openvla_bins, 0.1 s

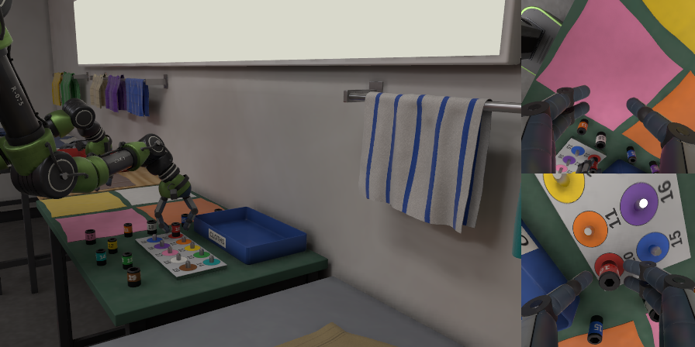R -243 151 1397, -1 98 22, -98 4 -21, 37, tips 0 -28 145, 12 26 146, -12 27 146. L -498 31 1515, 0 98 21, 43 -19 88, 45, tips 0 32 145, 12 -30 147, -12 -30 147. Base. Camera 487, 0 -98 -21

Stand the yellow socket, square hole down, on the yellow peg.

128 118 126 128 128 128 81 128 128 128 128 128 128 128 128 128 128 128 128 128 128 128 92 128 128 128 128 128 128 128 128 128 128 128 128
